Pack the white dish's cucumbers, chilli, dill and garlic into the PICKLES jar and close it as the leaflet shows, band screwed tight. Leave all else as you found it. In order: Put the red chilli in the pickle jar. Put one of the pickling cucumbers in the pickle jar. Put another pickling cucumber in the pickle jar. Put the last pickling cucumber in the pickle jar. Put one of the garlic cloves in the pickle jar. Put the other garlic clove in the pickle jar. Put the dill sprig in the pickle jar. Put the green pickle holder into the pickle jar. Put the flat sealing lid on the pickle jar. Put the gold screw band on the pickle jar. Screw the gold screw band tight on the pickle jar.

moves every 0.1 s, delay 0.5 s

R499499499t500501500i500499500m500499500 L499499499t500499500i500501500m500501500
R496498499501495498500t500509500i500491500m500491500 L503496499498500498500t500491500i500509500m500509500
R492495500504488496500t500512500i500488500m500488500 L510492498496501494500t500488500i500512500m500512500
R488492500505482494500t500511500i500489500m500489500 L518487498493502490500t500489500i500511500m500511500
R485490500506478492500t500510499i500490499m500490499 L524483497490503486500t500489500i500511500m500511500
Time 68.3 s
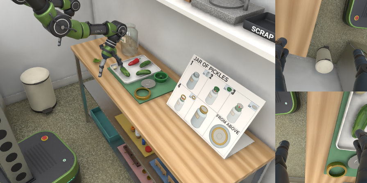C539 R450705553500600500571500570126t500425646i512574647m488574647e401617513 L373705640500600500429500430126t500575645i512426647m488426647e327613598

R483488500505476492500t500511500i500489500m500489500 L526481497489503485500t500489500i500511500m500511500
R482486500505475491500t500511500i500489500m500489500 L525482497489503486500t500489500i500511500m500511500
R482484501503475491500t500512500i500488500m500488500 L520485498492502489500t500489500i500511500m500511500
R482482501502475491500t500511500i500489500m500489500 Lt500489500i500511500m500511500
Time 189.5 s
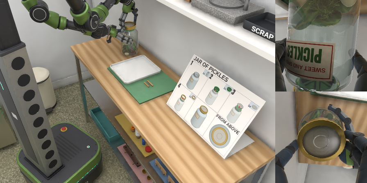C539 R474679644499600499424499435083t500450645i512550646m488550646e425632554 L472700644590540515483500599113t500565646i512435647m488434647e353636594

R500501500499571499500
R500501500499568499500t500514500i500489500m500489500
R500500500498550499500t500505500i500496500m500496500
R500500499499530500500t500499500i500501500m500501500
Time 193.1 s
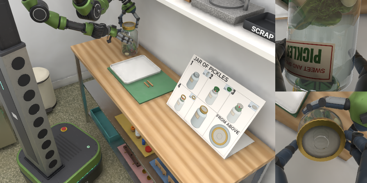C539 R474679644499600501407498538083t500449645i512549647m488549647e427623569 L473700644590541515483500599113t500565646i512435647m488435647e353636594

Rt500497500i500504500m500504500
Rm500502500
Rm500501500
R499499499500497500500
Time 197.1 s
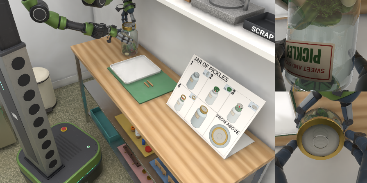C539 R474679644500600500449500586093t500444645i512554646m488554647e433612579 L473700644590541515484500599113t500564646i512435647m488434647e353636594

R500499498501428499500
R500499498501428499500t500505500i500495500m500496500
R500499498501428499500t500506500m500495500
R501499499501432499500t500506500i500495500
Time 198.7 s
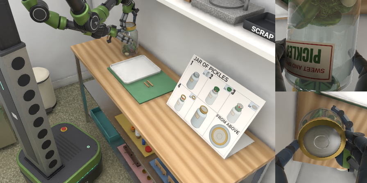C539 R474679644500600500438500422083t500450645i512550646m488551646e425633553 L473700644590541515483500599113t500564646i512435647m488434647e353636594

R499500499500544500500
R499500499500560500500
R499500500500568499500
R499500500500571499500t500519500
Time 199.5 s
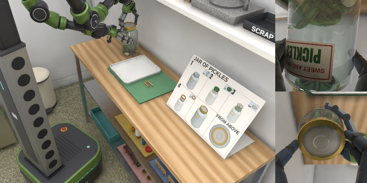C539 R474679644499600500415499448084t500449645i512550646m488550647e425631556 L473700644590541515483500599113t500564646i512435647m488434647e353636594

R500499500499567500500t500514500i500489500m500489500
R500498500499548500500t500504500i500497500m500497500
R500498500499528500500t500499500i500501500m500501500
Rt500498500i500503500m500503500
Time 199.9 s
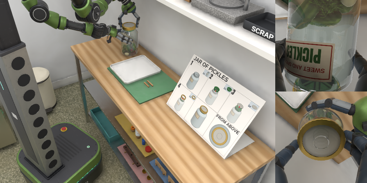C539 R474679644499600501402499521084t500449645i512550646m488550647e426625566 L473700644590541515483500599113t500564646i512435647m488434647e353636594

Rt500498500i500504500m500504500
Rt500498500i500504500m500504500
Rt500498500
hold
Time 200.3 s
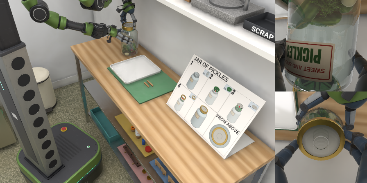C539 R474680644500600501436500577084t500448645i512549646m488549647e432614578 L472700644590541515483500599113t500564646i512435647m488434647e353636594

R499499498500495500500
R499499499501476500500
R499500499501455500500
R499499498500439500500t500501500
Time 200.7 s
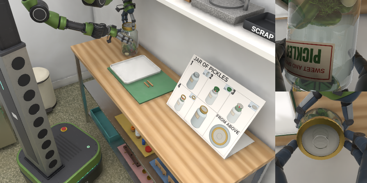C539 R474679644500600500449500586091t500445645i512553647m488553647e433611580 L473700644590541515483500599113t500564646i512435647m488434647e353636594

R499499498500432500500
R499499497500430499500
R499499498500429499500
R500499498500429499500
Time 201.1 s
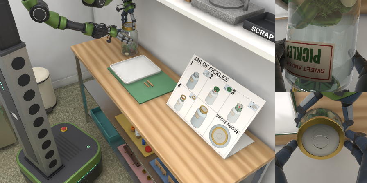C539 R474679644500600500444500583093t500444645i512554646m488554647e432612579 L473700644590541515483500599113t500564646i512435647m488434647e353636594

R500499498501429499500t500506500i500495500m500495500
R500499498501429499500t500512500i500488500m500488500
R501499498502434499500i500488500
R500499499502452499500t500508501i500496501m500497501
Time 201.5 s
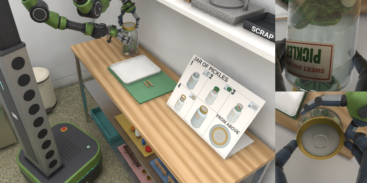C539 R474679644498600500404499529093t500444645i512554646m488554647e427623568 L473700644590541515483500599113t500564646i512435647m488434647e353636594

R501500500502477499500t500522499i500487500m500487500
R500500500501508499500t500534496i500477499m500477499
R500500499500533500500t500535494i500473498m500473498
R499500499500549500500t500536493i500470497m500470497
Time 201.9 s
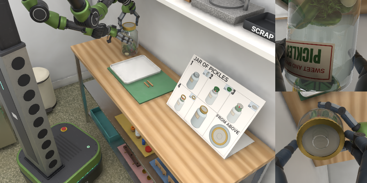C539 R474680644499600499411498454086t500448645i512551646m488551647e425631557 L473700644590541515483500599113t500564646i512435647m488434647e353636594

R499500499500555499500
R499500499500550499500
R499500499500542498500
R499499499500535499500
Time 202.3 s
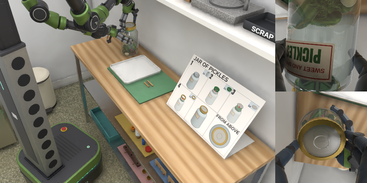C539 R474680644500600500434500425083t500451645i512551647m488551647e425632553 L473700644590541515483500599113t500564646i512435647m488434647e353636594

R499499499500531499500 Lt500465502i500529503
R499499500500530499500
R499499500500527499500
R498499500500520499500
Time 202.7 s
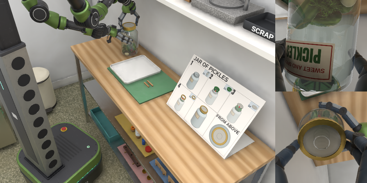C539 R474680644499600500405499468082t500451645i512551647m488551647e425630559 L473700644590541515483500599113t500564646i512435647m488434647e353636594

hold
hold
hold
R499499500
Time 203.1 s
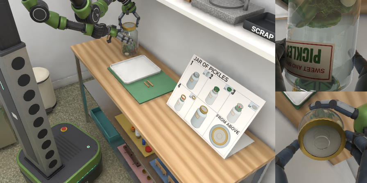C539 R474680644499600500400499504082t500451645i512551646m488551647e426627564 L473700644590541515483500599113t500564646i512435647m488434647e353636594

hold
hold
R499499500500509499500
R499499500500518499500
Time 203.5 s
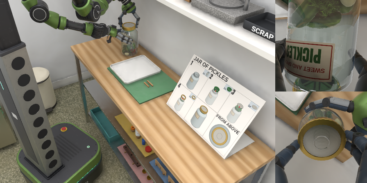C539 R474680644499600500402499521082t500451645i512551646m488551647e426625566 L472700644590541515483500599113t500564646i512435647m488434647e353636594

R499499500500525499500
R498499500499529499500
R499499501499530499500
R499499501499531499500
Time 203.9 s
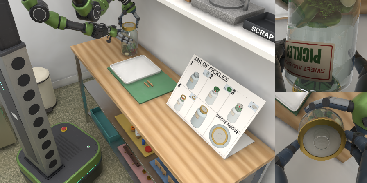C539 R474680644499600500402499521082t500451645i512551646m488551647e426625566 L472700644590541515483500599113t500564646i512435647m488434647e353636594

R499499501500531499500
R499499500500531499500
R498499498500524500500
R497499497499516500500i500470497m500475498
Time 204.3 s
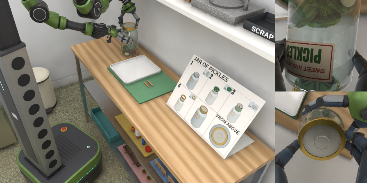C539 R474680644499600500409499541082t500451645i512551646m488551647e428622570 L472700644590541515484500599113t500564646i512435647m488434647e353636594

hold
Li500530503m500533503
hold
hold
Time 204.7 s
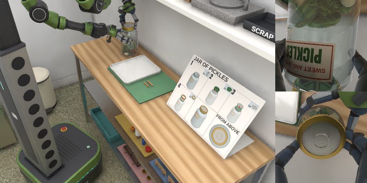C539 R474680644500600501422500563081t500451645i512550646m488548647e430617575 L472700644590541513486500599113t500564646i512434647m488434647e352637594

Rt500534494i500471497m500477497
Rt500517499i500486500m500489500
Rt500499500i500500501m500501500
Rt500498500i500502500m500502500
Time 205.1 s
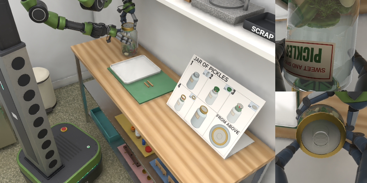C539 R474680644500600500431500572081t500451645i512551646m488547647e431615577 L472700643591541511488500599113t500563646i512434647m488433647e352637594

Rt500498500i500503500m500503500
Rt500498500i500503500m500503500
hold
Ri500499500
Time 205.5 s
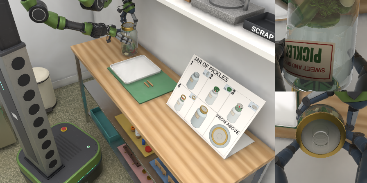C539 R474680644500600500431500572081t500451645i512551646m488547647e431615577 L472700644591541511488500599113t500563646i512433647m488433646e352637594

Rm500501500 Lt500468502i500529503m500532503
Rt500491501i500505500m500508500 Lt500485502i500514502m500515503
Rt500490501 Lt500501500i500499500m500500501
Rt500493501i500506500 Lt500502500i500498500m500498500
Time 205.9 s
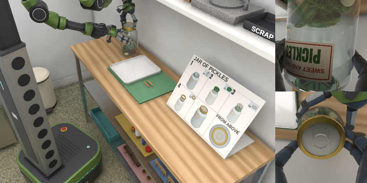C539 R474680644500600500433500575089t500446645i512554647m488551647e431615577 L472701644590541514485500599113t500563646i512434647m488433647e352636594

Rt500499500 Lt500502500i500497500m500497500
Rt500502500 Lt500503500i500497500m500497500
Lt500507501i500495500m500495500
Lt500508500
